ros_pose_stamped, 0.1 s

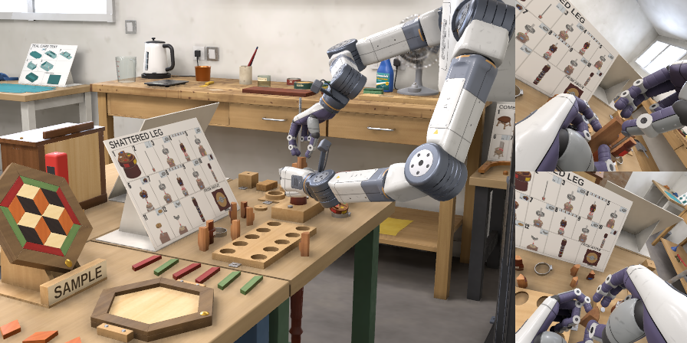R 474 -30 200, 11 17 -98, 81 -58 -1, 26, tips 15 26 124, 23 67 125, 6 68 125, -10 40 66, -22 39 60. L 475 -43 140, -12 -98 -14, -99 12 0, 11, tips 17 -28 106, 18 -63 109, 6 -44 68, -10 -41 60, -22 -40 54. Base. Camera 331 1825 587, 14 -96 -23, -99 -14 0
right_pose: {position: {x: 0.4737, y: -0.0298, z: 0.2000}, orientation: {x: -0.886, y: -0.453, z: -0.088, w: 0.050}}
right_gripper: {position: 0.0260}
right_thumb: {thumb_x: 0.0153, thumb_y: 0.0263, thumb_z: 0.1239}
right_index: {index_x: 0.0233, index_y: 0.0669, index_z: 0.1255}
right_middle: {middle_x: 0.0064, middle_y: 0.0677, middle_z: 0.1252}
right_ring: {ring_x: -0.0099, ring_y: 0.0401, ring_z: 0.0659}
right_little: {little_x: -0.0216, little_y: 0.0392, little_z: 0.0596}
left_pose: {position: {x: 0.4750, y: -0.0431, z: 0.1402}, orientation: {x: 0.500, y: -0.566, z: 0.434, w: 0.491}}
left_gripper: {position: 0.0108}
left_thumb: {thumb_x: 0.0175, thumb_y: -0.0278, thumb_z: 0.1064}
left_index: {index_x: 0.0176, index_y: -0.0630, index_z: 0.1086}
left_middle: {middle_x: 0.0064, middle_y: -0.0442, middle_z: 0.0678}
left_ring: {ring_x: -0.0101, ring_y: -0.0413, ring_z: 0.0601}
left_little: {little_x: -0.0217, little_y: -0.0404, little_z: 0.0543}
base: {forward: 0.0000, left: 0.0000, turn_left: 0.000}

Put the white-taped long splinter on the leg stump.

right_pose: {position: {x: 0.4736, y: -0.0297, z: 0.1928}, orientation: {x: -0.884, y: -0.456, z: -0.085, w: 0.053}}
right_gripper: {position: 0.0273}
right_thumb: {thumb_x: 0.0153, thumb_y: 0.0255, thumb_z: 0.1243}
right_index: {index_x: 0.0233, index_y: 0.0678, index_z: 0.1252}
right_middle: {middle_x: 0.0064, middle_y: 0.0672, middle_z: 0.1250}
right_ring: {ring_x: -0.0099, ring_y: 0.0401, ring_z: 0.0660}
right_little: {little_x: -0.0213, little_y: 0.0391, little_z: 0.0590}
left_pose: {position: {x: 0.4751, y: -0.0428, z: 0.1402}, orientation: {x: 0.500, y: -0.565, z: 0.435, w: 0.491}}
left_gripper: {position: 0.0080}
left_thumb: {thumb_x: 0.0169, thumb_y: -0.0286, thumb_z: 0.1054}
left_index: {index_x: 0.0178, index_y: -0.0595, index_z: 0.1073}
left_middle: {middle_x: 0.0064, middle_y: -0.0442, middle_z: 0.0680}
left_ring: {ring_x: -0.0102, ring_y: -0.0412, ring_z: 0.0602}
left_little: {little_x: -0.0213, little_y: -0.0405, little_z: 0.0544}
base: {forward: 0.0000, left: 0.0001, turn_left: 0.000}
